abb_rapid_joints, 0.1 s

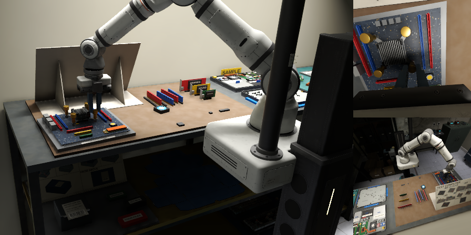R joints -48 47 84 0 49 48, 484 461 935, 1 0 -100, 0 -100 0, 17. Torso joints 554. Base. Camera -696 832 1430, 78 -48 -39, -50 -86 6
MoveAbsJ [-47.5,46.8,83.6,-0.3,49.0,47.9], vmax, fine, tool0;
g_MoveTo 16.9;
Set_torso [554.1];
Set_base [0.0,0.0,0.0];

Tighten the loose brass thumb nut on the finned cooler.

MoveAbsJ [-47.4,46.6,84.0,0.6,48.5,73.1], vmax, fine, tool0;
g_MoveTo 0.4;
